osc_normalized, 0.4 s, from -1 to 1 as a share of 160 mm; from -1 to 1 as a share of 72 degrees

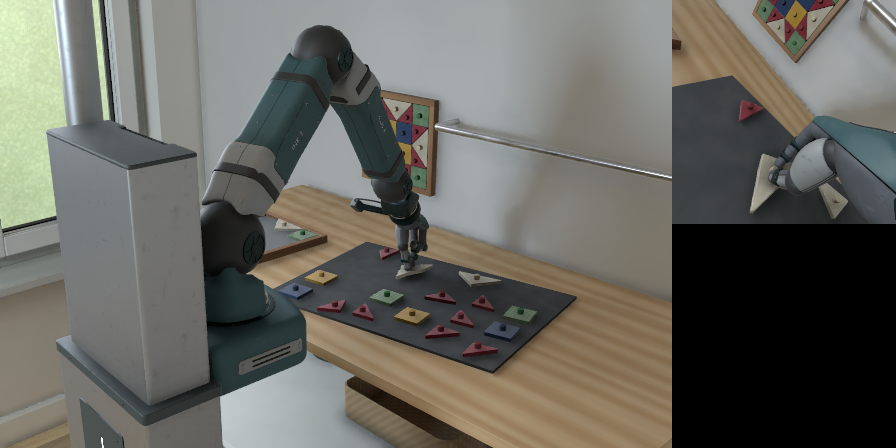R 628 170 33, 0 0 -100, 96 26 0, 0, tips 16 35 124, 16 55 125, 7 44 70. Base. Camera -555 -965 710, 61 71 -34, 76 -65 0

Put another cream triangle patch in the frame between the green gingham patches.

[-0.132, 0.345, 0.230, 0.030, 0.018, 0.042, 1.00, 0.000, 0.000, 0.000, 0.000, 0.000, 0.000, 0.000, 0.000, 0.000, 0.000, 0.000, 0.000]
